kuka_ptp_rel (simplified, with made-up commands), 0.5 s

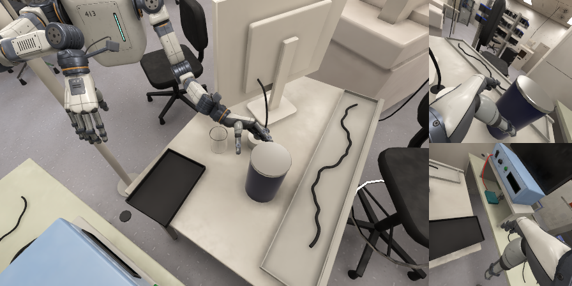R joints 93 17 -77 89 -122 91 -113, 523 2 309, 0 0 -100, 100 0 0, 96, tips 15 -12 123, 21 106 124, 4 106 125, -13 107 122, -28 104 102. L joints 22 13 10 78 -41 -46 127, 596 439 157, 91 14 -38, 15 -99 0, 96, tips 15 12 123, 21 -106 124, 4 -106 125, -13 -107 122, -28 -104 102. Torso joints 598. Camera 993 237 779, -57 10 -81, 20 98 -3

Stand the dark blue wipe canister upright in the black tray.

L: PTP_REL {A1 0.52, A2 -0.14, A3 0.43, A4 -1.43, A5 -1.86, A6 0.83, A7 1.75}
L: SET_thumb({thumb_x 0.0, thumb_y 8.1, thumb_z -3.0})
L: SET_index({index_x 0.0, index_y -9.0, index_z -4.0})
L: SET_middle({middle_x 0.0, middle_y -5.0, middle_z -2.0})
L: SET_ring({ring_x 0.0, ring_y -2.0, ring_z -1.0})
